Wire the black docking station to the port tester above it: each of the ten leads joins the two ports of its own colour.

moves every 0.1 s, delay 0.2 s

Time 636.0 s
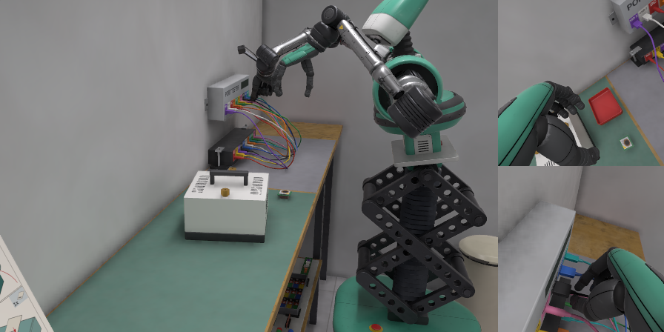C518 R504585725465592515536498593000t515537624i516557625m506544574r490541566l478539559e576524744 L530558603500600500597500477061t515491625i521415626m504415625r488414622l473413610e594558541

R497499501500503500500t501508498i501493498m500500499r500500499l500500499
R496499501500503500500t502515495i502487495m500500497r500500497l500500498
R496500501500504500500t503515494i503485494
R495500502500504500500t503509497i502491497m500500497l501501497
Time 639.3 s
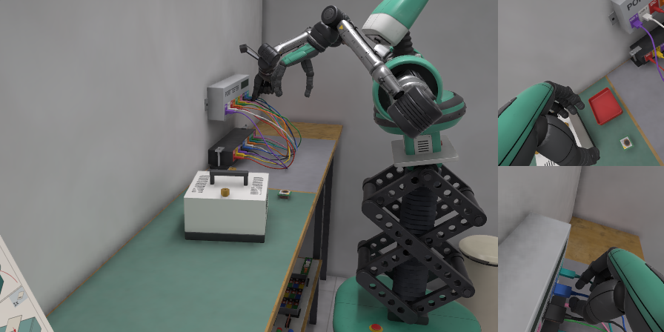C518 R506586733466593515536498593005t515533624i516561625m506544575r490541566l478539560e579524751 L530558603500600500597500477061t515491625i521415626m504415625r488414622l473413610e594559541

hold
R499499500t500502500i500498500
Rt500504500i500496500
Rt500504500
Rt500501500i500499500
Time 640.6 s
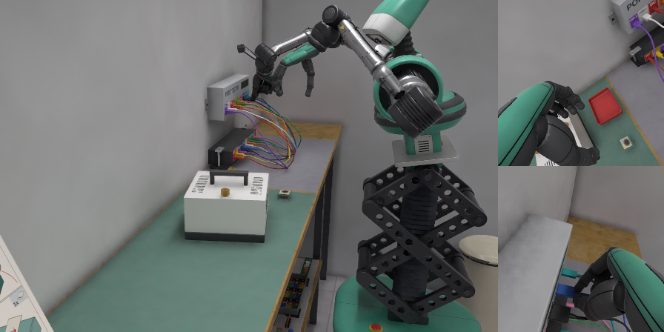C518 R505585733466593517542498591000t512540623i516555625m506544570r490540561l479539556e577525748 L530558603500600500597500477061t515491625i521415626m504415625r488414622l473413610e594558541

hold
R495501502
hold
R495500501500501501500
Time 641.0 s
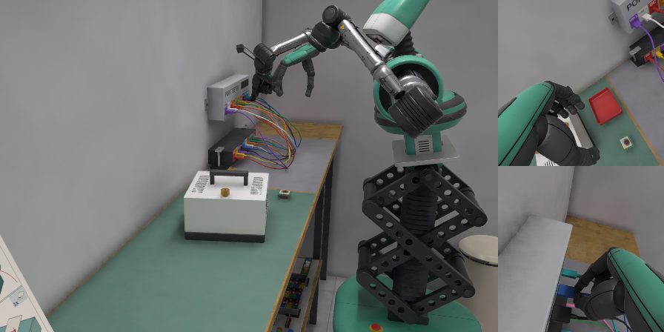C518 R505585733467593518543498590000t512540623i516556625m507544568r490541560l479540555e577525748 L530558603500600500597500477061t515491625i521415626m504415625r488414622l473413610e594558541

R495499499500503501500t504504499
R494499499500504501500i501494498
R494499499500503500500
hold
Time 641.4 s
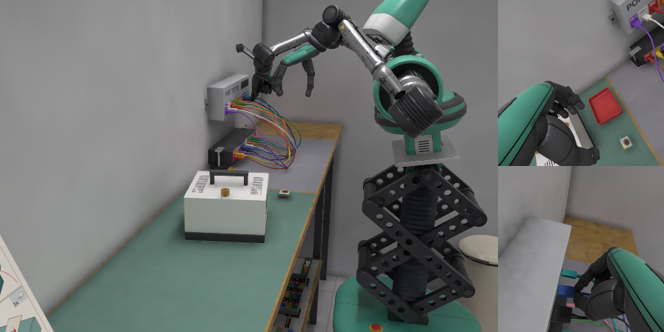C518 R504585733467593519546498589000t512541623i516556625m507544568r490541560l479540555e576526747 L530558603500600500597500477061t515491625i521415626m504415625r488414622l473413610e594558541

R495500500500501501500t504504499i501492497
Rt504505499i501491497m500500499r500500499l500500499
R495500501t505506498i502490496m500500498r500501498
Rt504506498i502489496r500500498
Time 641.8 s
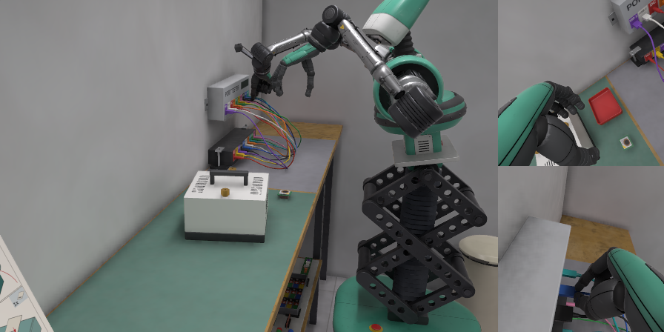C518 R504585732468593519548498588000t512542623i516557625m507544567r490541560l478540554e575526746 L530558603500600500597500477061t515491625i521415626m504415625r488414622l473413610e594558541

R498500501t504502499i501493497m500499500r500500501l500500501
R501500500500499501500t504496501i500499499m500500502r500500503l501499503
R503499500500497500500t503491502i499504501m500497505r500500504l501499506
R504498500500496500500t503491502i499505501m500500507
R504494500500496500500t503491502i499505501r500500502l500499502
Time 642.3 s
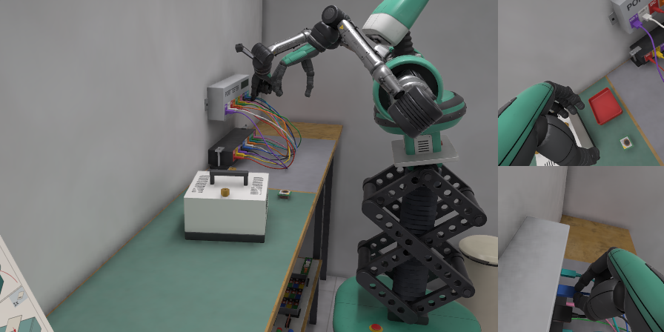C518 R505585732467593519546498589000t513539623i516557625m507543569r490541562l479539556e576525747 L530558603500600500597500477061t515491625i521415626m504415625r488414622l473413610e594558541

R503490499500497500500t502495501i500502500r500500502l500500501
R501486494500497500500t500499500e504491496
R499485486500496499500t499501500
R496490474499496498500r500499501
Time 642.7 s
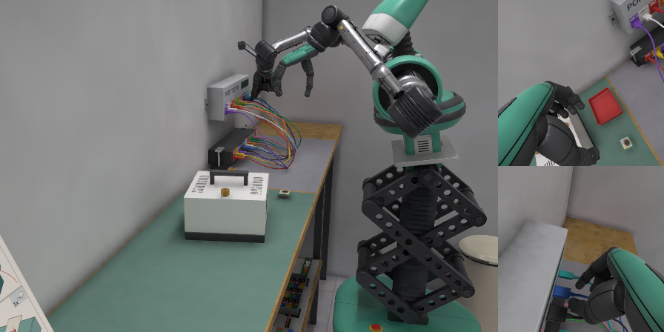C518 R506581732466593517542498591006t516531625i516561626m507544574r490541564l479539559e578523748 L530558603500600500597500477061t515491625i521415626m504415625r488414622l473413610e594559541

R492495465499496498500
R490500460499495498500r500499501
R490501459498495498500
R491501462498495498500
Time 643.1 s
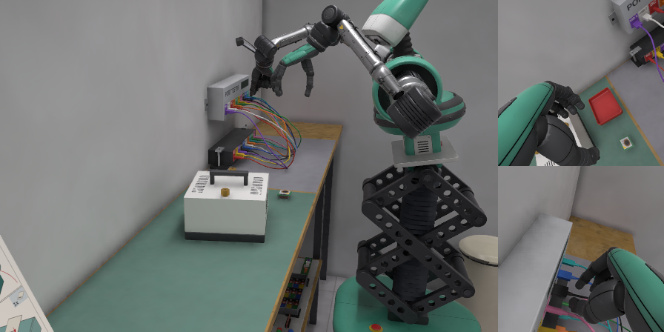C518 R503578718468594514536498593005t515532625i516561626m507544574r490540565l479539560e574523739 L530558603500600500597500477061t515491625i521415626m504415625r488414622l473413610e594559541

R492499466499496498500
R494499475500497499500
R496500483500498500500
R498500492499499500500
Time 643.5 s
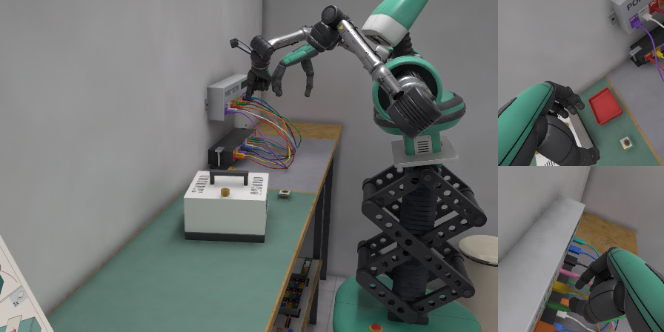C518 R499578704470595511531498595005t515532625i516561626m507544574r490540566l479539560e571526727 L530558603500600499597500477061t515491625i521415626m504415625r488414622l473413610e594559541

R500500498
hold
hold
hold
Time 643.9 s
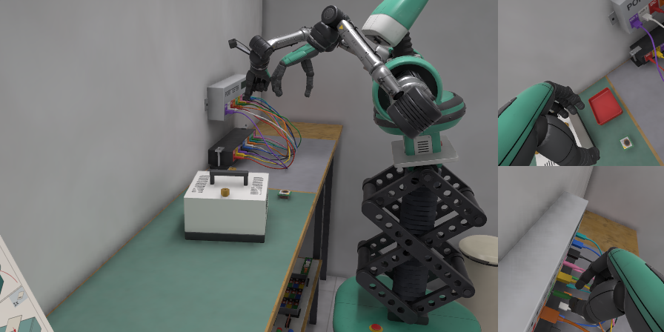C518 R499579702471595510530499595005t515532625i516561626m507544574r490540566l479539560e570526726 L530558603500600500597500477061t515491625i521415626m504415625r488414622l473413610e594559541

Rt500496501i499506502
Rt500482502i499521502
Rt500467501i499535500
Rt500462498i500537497
Rt501471496i501526496
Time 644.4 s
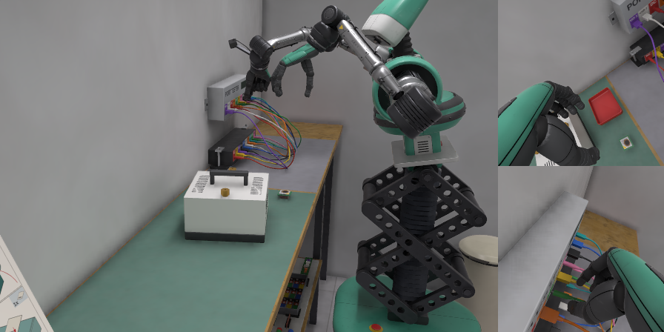C518 R499579702470595510530499595030t515517627i515580628m507544574r490540566l479539560e570526726 L530558603500600500597500477061t515491625i521415626m504415625r488414622l473413610e594559541

Ri501512497
Rt500494498
hold
Rt500507501i500497501
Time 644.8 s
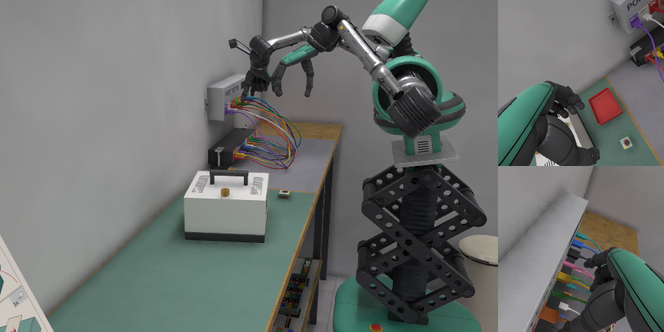C518 R499579702470595510530499595071t515489623i515605624m507544574r490540566l479539560e570526726 L530558603500600500597500477061t515491625i521415626m504415625r488414622l473413610e594559541

Rt500512501i500492501
Rt500515500i500489501
Rt500513495i500488500
Rt500512488i500487492
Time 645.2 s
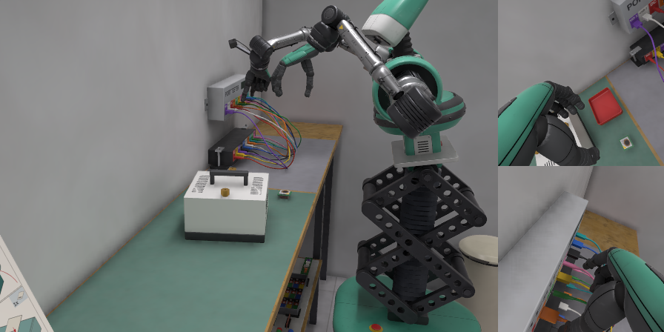C518 R499579702470595510530499595056t515499624i515597625m507544574r490540566l479539560e570526726 L530558603500600500597500477061t515491625i521415626m504415625r488414622l473413610e594559541

Rt501512484i500487486
Rt501509487i501488484
Rt501511492i501490489
Rt500511497i501490495
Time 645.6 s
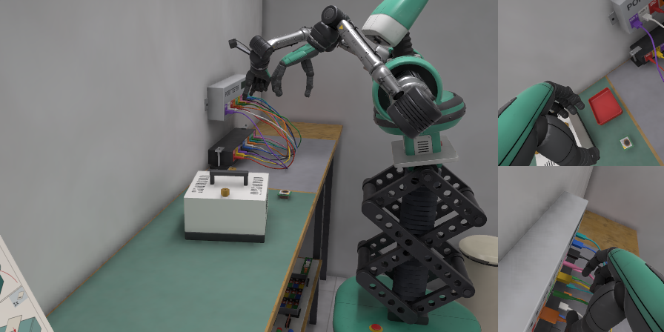C518 R499579702470595510530499595032t517515609i516580612m507544574r490540566l479539560e570526726 L530558603500600500597500477061t515491625i521415626m504415625r488414622l473413610e594559541

Rt501511499i501491499
Rt501509500i502488500
Ri501490500
Ri500495500
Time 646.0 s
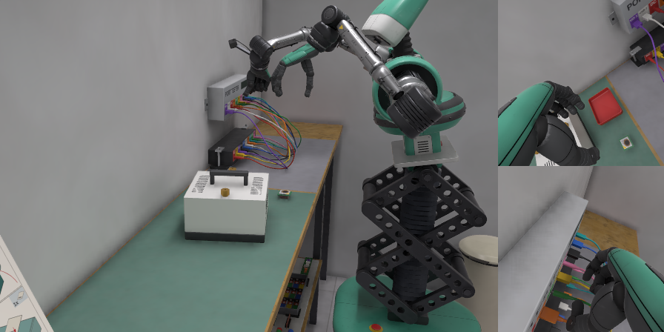C518 R499579702470595510530499595014t517527606i517568608m507544574r490540566l479539560e570526726 L530558603500600500597500477061t515491625i521415626m504415625r488414622l473413610e594559541

Rt500504500i500497500
Rt500498499i501495498m500500499
Ri500498500m499500500
Rt500502500
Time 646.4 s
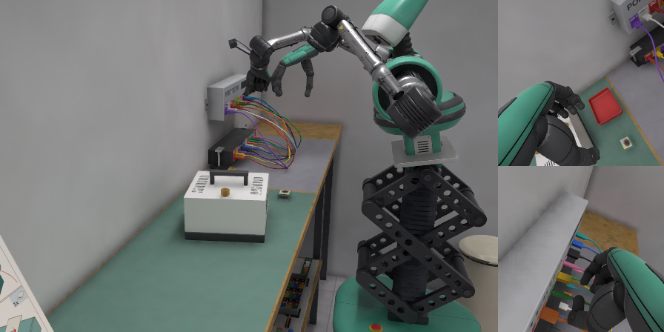C518 R499579702470595510530499595006t518531607i518561608m507544574r490540566l479539560e570526726 L530558603500600500597500477061t515491625i521415626m504415625r488414622l473413610e594559541

Rt500505498i500496498m500500499r500500499l500500499
Rt500501500i500501500m500500501r500500501l501500500
Rt500500499i500499500l501500500
Rt500500501i500503501m500500501r500500501l500500501
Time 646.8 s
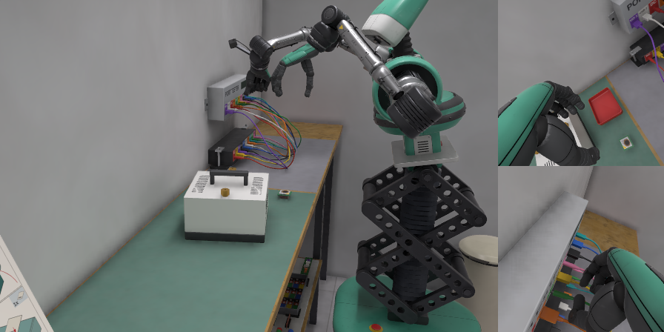C518 R499579702470595510530499595003t518532605i518559607m506543574r490540566l479539559e570526726 L530558603500600500597500477061t515491625i521415626m504415625r488414622l473413610e594559541

hold
Ri500501500
hold
hold
hold
R500500500
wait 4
R500500500
R500501500
R500502500500499499500
R500502500
R500502501500500499500
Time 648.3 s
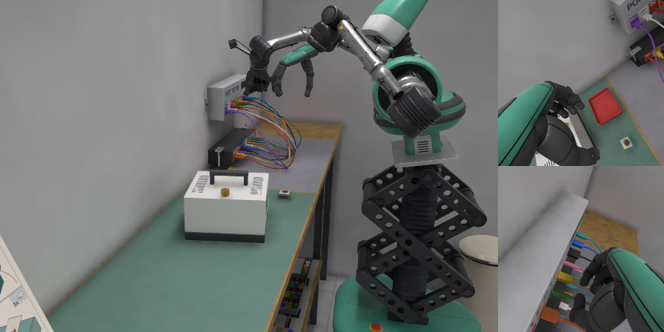C518 R499579702470595510530499595004t518533606i518560607m506544574r490540566l479539560e570526726 L530558603500600500597500477061t515491625i521415626m504415625r488414622l473413610e594559541

R500503501
R500503500
R500502500500500499500
R500502500
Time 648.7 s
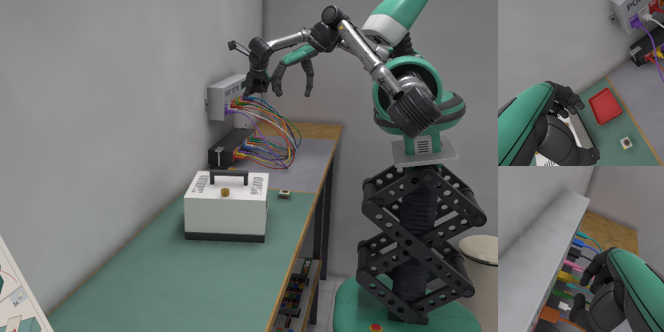C518 R499580702472595510529499596004t518533606i518560607m506544574r490540566l479539560e570527726 L530558603500600500597500477061t515491625i521415626m504415625r488414622l473413610e594559541

R500503500499500499500
R500503500
R499502500
R500503500500499499500e497506502
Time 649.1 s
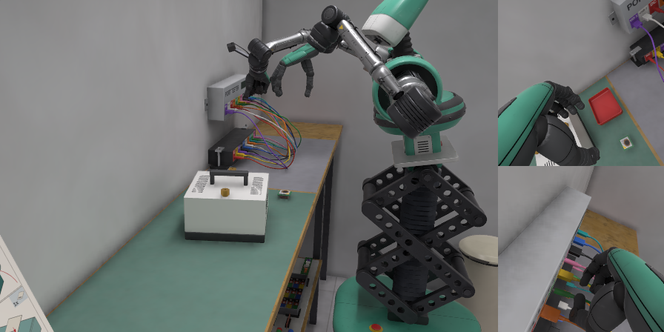C518 R499582702473596509529499596004t518533606i518560607m506544574r490540566l479539560e569528726 L530558603500600500597500477061t515491625i521415626m504415625r488414622l473413610e594559541

R500503500e496508503
R500503501500500499500
R500503501
R500503500500500499500
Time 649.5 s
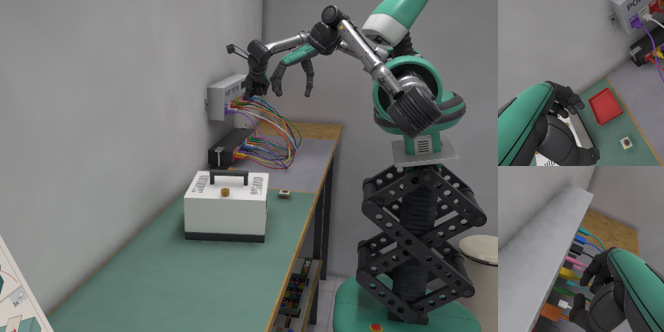C518 R498583702474596509529499596004t518533606i518560607m506544574r490540566l479539560e568530726 L530558603500600500597500477061t515491625i521415626m504415625r488414622l473413610e594558541

R499502500
R500503500
R500505500
R500506500
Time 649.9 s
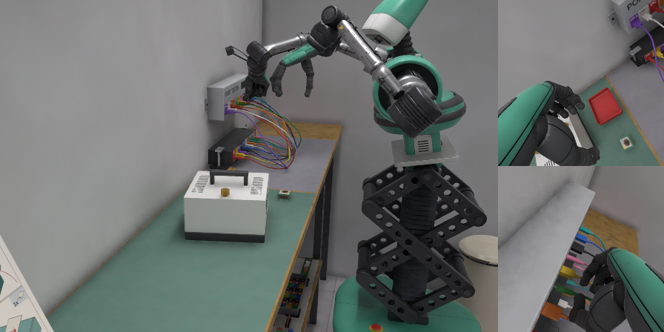C518 R498584702475596509529499596004t518533606i518560607m506544574r490540566l479539560e568531726 L530558603500600500597500477061t515491625i521415626m504415625r488414622l473413610e594558541

R500506500499500499500
R500506500
R500506500
hold
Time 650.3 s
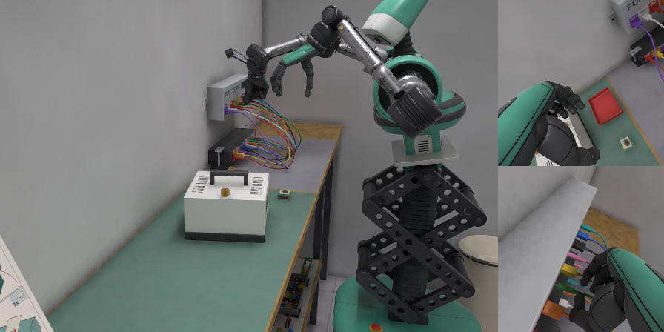C518 R498587702476597508529499596004t518533606i518560607m506544574r490540566l479539560e568532726 L530558603500600500597500477061t515491625i521415626m504415625r488414622l473413610e594558541

hold
hold
R500501501t500505500i500496500
R500502501
Ri500496500
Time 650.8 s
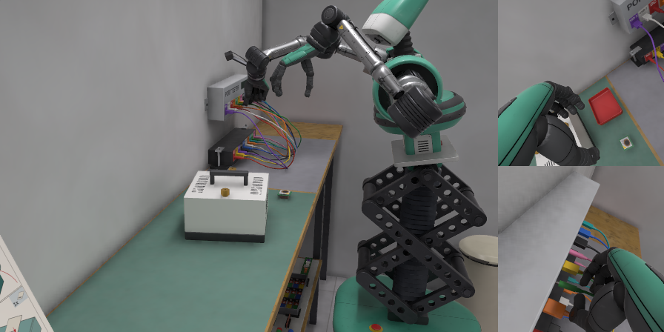C518 R498588702476597508529499596004t518533606i518560607m506544574r490540566l479539560e567533726 L530558603500600500597500477061t515491625i521415626m504415625r488414622l473413610e594558541

Ri501495500
hold
R500500500t500501500i501495500
R499500500500502501500t500501498i500496498l500500499
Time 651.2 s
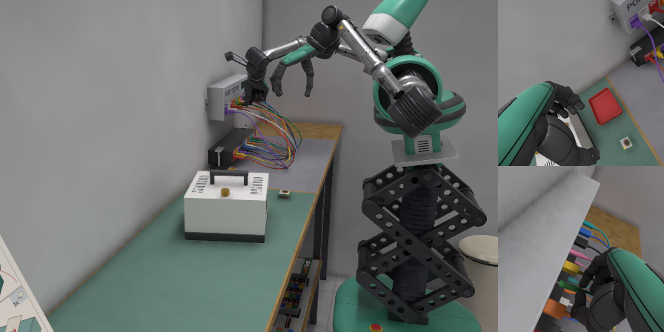C518 R498589703476597508529499596000t518538606i519556608m506543574r490540566l479539560e567533727 L530558603500600500597500477061t515491625i521415626m504415625r488414622l473413610e594558541

R498500499501504501500t500503498i500495498m500500499r500500498l500500498e497507496
R496500499t501504498m500500498
R495500500500502500500i501495498m500500497r500500497l500500498
R493499502500502501500t501505498i501495497e498508498
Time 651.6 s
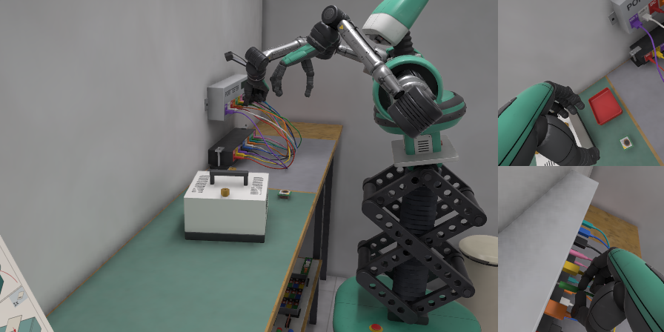C518 R498589702476597510532499595000t517537606i519553608m506543573r490540565l478539558e567535725 L530558603500600500597500477061t515491625i521415626m504415625r488414622l473413610e594559541

R492500503500502501500t501506497i501494496m500500498l501501498e498509499
R492501504i501493496m500500498r500501499e498507499
Rt502507497i502492496r500501499
Rt502507496i502491495r499501499l500500499
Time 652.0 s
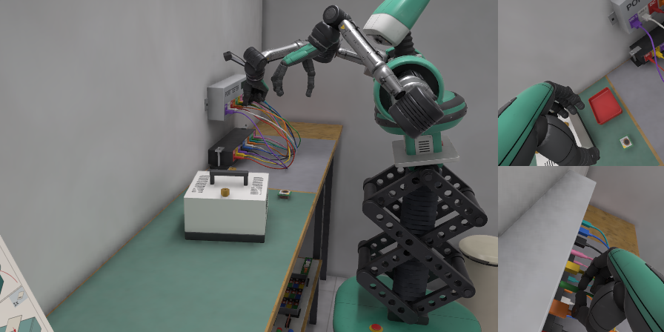C518 R498589702476596510534499594000t517538606i519554608m506544571r490540563l479540557e566537725 L531558603500600500597500477061t515491625i521415626m504415625r488414622l473413610e594559541

hold
Rt501509495i501490494m500500499r500500499
hold
R491501504500500501500t501510494i501488493m500500499r500500499l500500499
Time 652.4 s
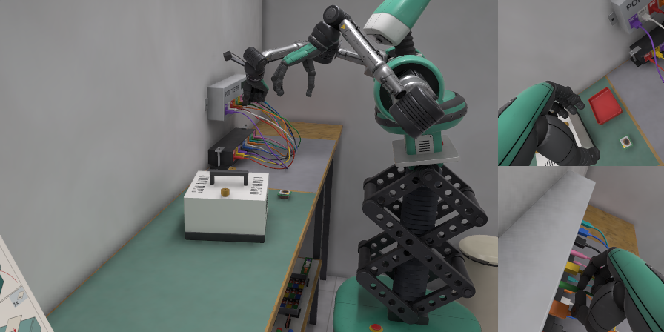C518 R498588702475596510534499594000t518538606i520554609m506544570r490541562l479540556e566537725 L531558603500600500597500477061t515491625i521415626m504415625r488414622l473413610e594558541

R490501504
R489501504t501511493i501487492m500500499r500501499e498507499
R488502504e497509498
Rt502512493i502486491r500500499
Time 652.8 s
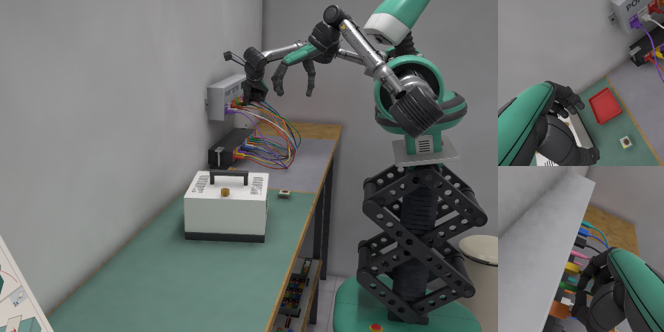C518 R497588702475596510534499594000t517538606i519554609m506544569r490541561l478540555e565538725 L531558603500600500597500477061t515491625i521415626m504415625r488414622l473413610e594558541

R492500504500500501500
Rt503513492i503485490m500500499r500500499l500501499
hold
R493500503t503514492
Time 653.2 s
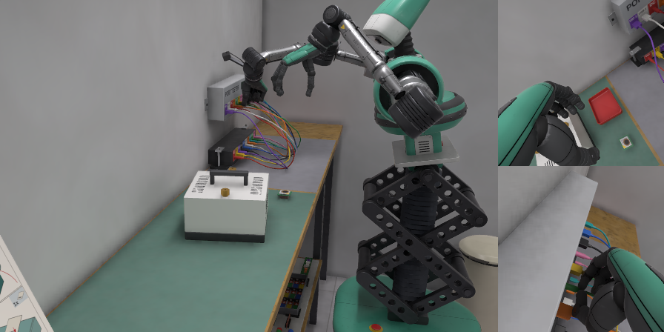C518 R496589702475596510534499594000t516539606i519554609m506544568r490541560l478540555e565539725 L531558603500600500597500477061t515491625i521415626m504415625r488414622l473413610e594559541

R496500502t503510494i503489493m500500501r500500501l501499501
R498499501t502501498i501499497m500501503r500498503l500500502e499503502
R500498500t501494501i499506499m500500504r500498504l501498504
R501497500500499500500t501493501i499507499m500501504r500498504
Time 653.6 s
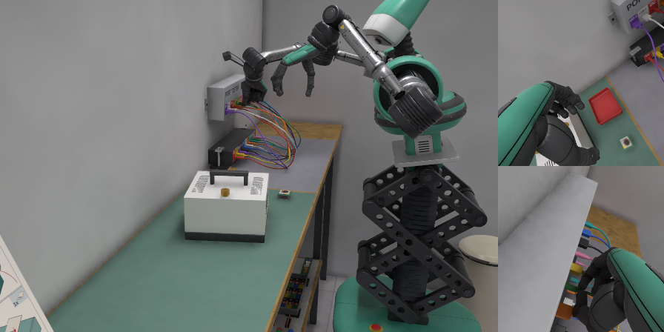C518 R496588702474596510534499594000t516539606i519554609m507544568r490541561l479540555e565540726 L530558603500600500597500477061t515491625i521415626m504415625r488414622l473413610e594559541

R502494500500499502500t501493501i499508500m500500502r500500502l501499503
R504491499501498503500t501497500i500503500m500500502r500500502l500500502e504489505
R509486499501497505500m500500502e506481509
R513482498501496506500r500501501l500500501e509476511
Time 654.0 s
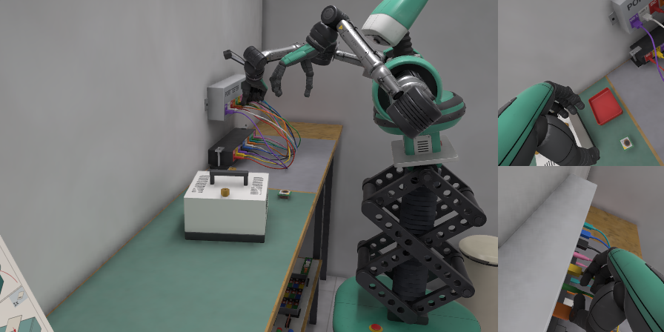C518 R497586702472595510533499595006t518532606i518562607m507544572r490540565l479539558e566538727 L530558603500600500597500477061t515491625i521415626m504415625r488414622l473413610e594559541

R513485498501497505500t500501500m500500502e509479509
R510491498501498503500e507485505
R505494499501499502500
hold
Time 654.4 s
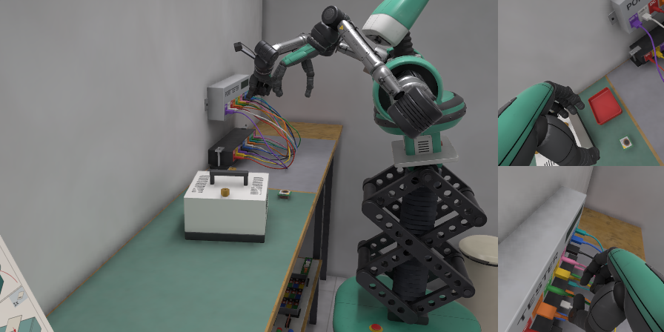C518 R501581701464593510528500596005t518533606i518562607m507544574r490540566l479539559e569530731 L530558603500600500597500477061t515491625i521415626m504415625r488414622l473413610e594559541

hold
hold
R496503497500501498500
R491505492500501496500
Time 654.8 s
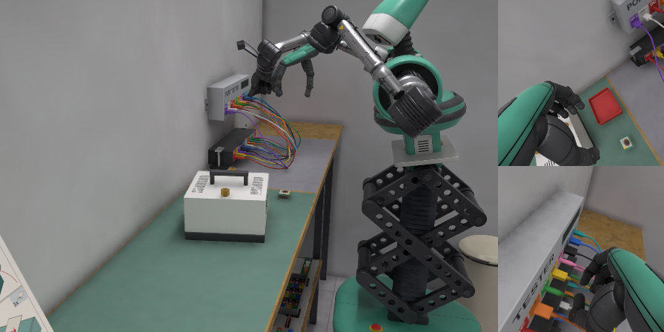C518 R502580701463592511528500596005t518533606i518562607m507544574r490540566l479539559e570529731 L530558603500600500597500477061t515491625i521415626m504415625r488414622l473413610e594558541

R487508486499502494500
R485510484499502493500
R488513487499501494500e491524474
R492513492500501497500e493522484
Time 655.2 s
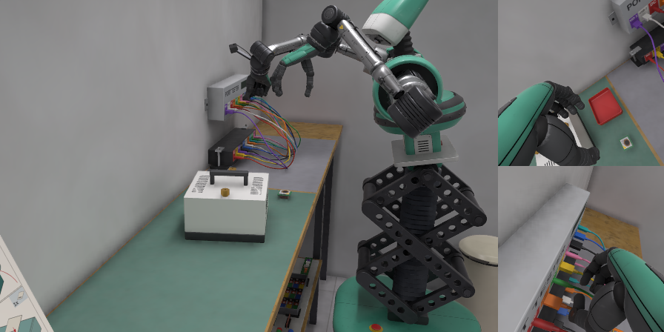C518 R497583697472595511530498595005t518533606i518562607m507544574r490540566l479539559e567534721 L530558603500600499597500477061t515491625i521415626m504415625r488414622l473413610e594558541

R497512498500501499500e495517495
R498510500e497511499
Re499504501
hold
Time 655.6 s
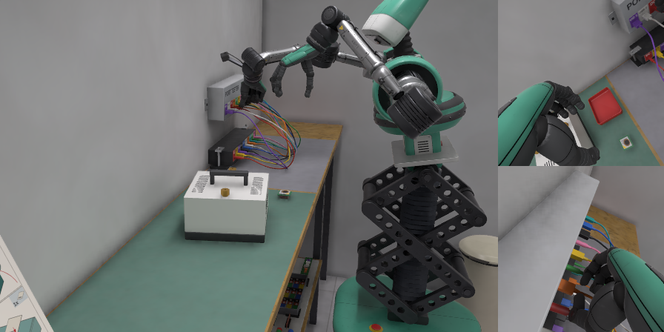C518 R495589695475596511532498595005t518533606i518562607m507544574r490540566l479539559e565541717 L530558603500600500597500477061t515491625i521415626m504415625r488414622l473413610e594559541

R501501500
hold
Rt499499500i499499501
Rt499501500i499498500
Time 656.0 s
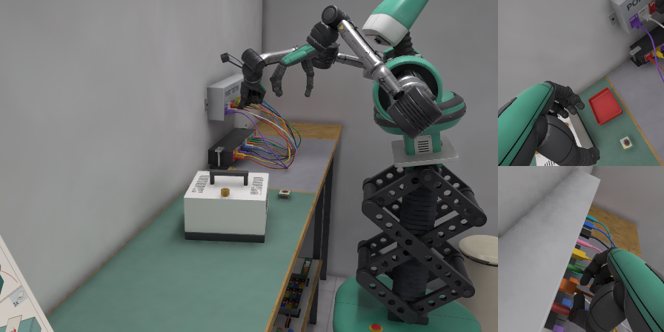C518 R495589695475596511531498595004t518533606i518561608m507544574r490540566l479539559e564541718 L530558603500600500597500477061t515491625i521415626m504415625r488414622l473413610e594559541

Rt499504500i500495500
Rt500504500i501495500
Ri501495500
Rt500503500i501495500
Ri500495500
Rt500497500i500495500
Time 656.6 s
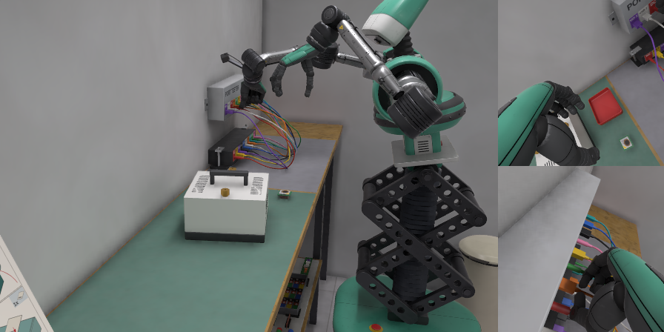C518 R495589694475596511531498595000t518536607i519556608m507544574r490540566l479539559e564541718 L530558603500600500597500477061t515491625i521415626m504415625r488414622l473413610e594559541

Rt500500499i500498499
Rt500504497i501496497m500500498r500500499l500500499
Rm500500497r500500498l500500498
Ri501496498m500500497r500500497l500500497
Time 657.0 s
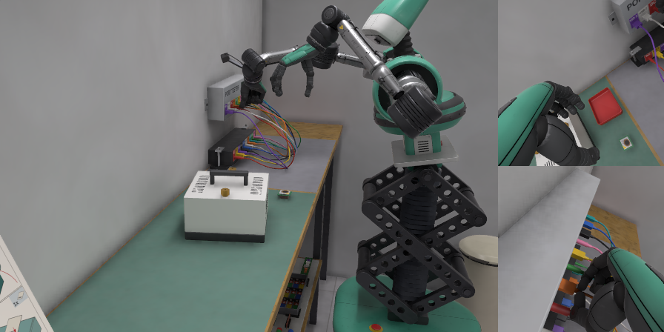C518 R495589695475596511531498595000t518535606i519553608m507544574r490540566l479539559e564541718 L530558603500600500597500477061t515491625i521415626m504415625r488414622l473413610e594559541

Rt501505498m500500497
Ri501494497m500500497r499500497l501501498
R501500499t501506497m500500497l501501498
R502500499t501507497i501493496m500500497r500501498
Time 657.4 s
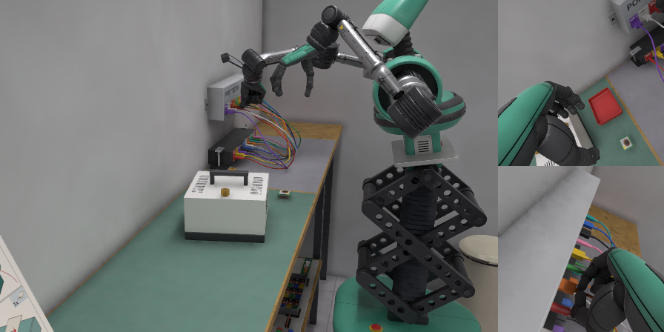C518 R495589695475596511531498595000t518537606i519553608m507544571r491540563l479539557e564541718 L530558603500600500597500477061t515491625i521415626m504415625r488414622l473413610e594559541

Ri502492496r500501498l500501498
Rt501508496i502492495m500500498
Rt500509496i501490494r500501498
hold
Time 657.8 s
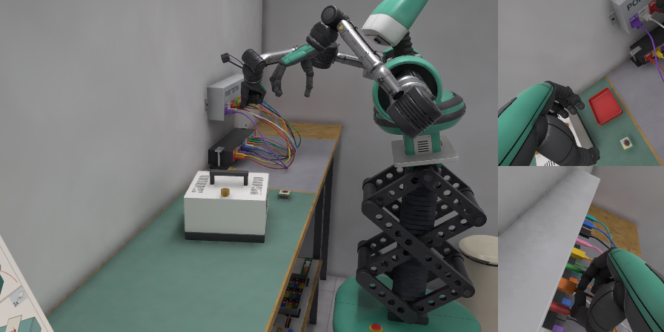C518 R496589695475596511531498595000t518538606i522553609m507544567r490541560l479540554e564541718 L530558603500600500597500477061t515491625i521415626m504415625r488414622l473413610e594559541

Rt501510495i497489492m500500498r500501498l500500499
Rt501511494i499488491
hold
Rt502511494i501487491m500501498r500501499l500501498
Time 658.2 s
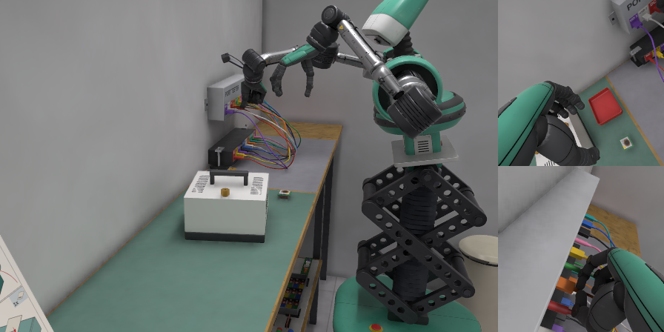C518 R496589694475596511531498595000t517538606i521553609m507544566r490542558l478541553e564541718 L530558603500600500597500477061t515491625i521415626m504415625r488414622l473413610e594559541

R503499500
R504499499
R504499499t502512493i502486490r499500499
hold
